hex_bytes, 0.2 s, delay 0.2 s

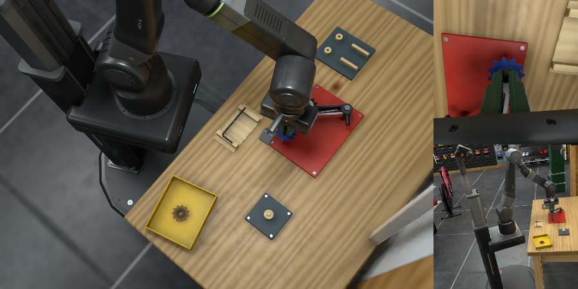R 65 1013 405, 0 100 0, -88 0 47, 7. Camera 1109, -9 94 34, 100 9 0

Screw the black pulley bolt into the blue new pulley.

8018048007FF803D59FFF
